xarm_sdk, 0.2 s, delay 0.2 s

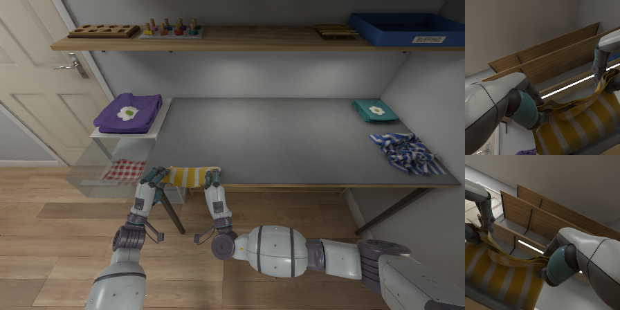R 580 84 894, 97 17 -19, 19 3 98, 0, tips 22 45 153, 29 66 155, 4 64 153. L 586 267 897, 94 -28 -19, -19 4 -98, 0, tips 22 -45 154, 28 -66 155, 9 -65 156. Base. Head 0 49. Camera 162 -1 1493, 66 0 -75, 0 -100 0
right.set_servo_cartesian([579.6, 83.9, 894.4, 101.2, -0.4, 100.0])
right.set_gripper_position(0)
right.move_thumb(22.2, 44.8, 153.1)
right.move_index(28.6, 65.6, 154.8)
right.move_middle(4.4, 63.8, 153.4)
left.set_servo_cartesian([586.2, 267.2, 897.3, -101.1, -0.6, -106.5])
left.set_gripper_position(0)
left.move_thumb(22.3, -45.1, 153.9)
left.move_index(28.5, -66.0, 154.8)
left.move_middle(9.5, -64.8, 155.6)
base.move(0.0, 0.0, 0.0)
head.move(0.0, 48.7)

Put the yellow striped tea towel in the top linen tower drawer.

right.set_servo_cartesian([587.2, 108.7, 945.7, 105.8, -0.4, 95.2])
right.move_thumb(26.2, 84.0, 135.0)
right.move_index(28.8, 39.9, 142.6)
right.move_middle(6.4, 52.9, 147.7)
left.set_servo_cartesian([608.2, 290.2, 948.3, -105.6, -0.5, -111.3])
left.move_thumb(26.6, -85.5, 135.3)
left.move_index(28.9, -40.3, 142.2)
left.move_middle(7.4, -50.3, 147.7)
base.move(0.1, 0.0, 0.0)
head.move(0.0, 48.6)
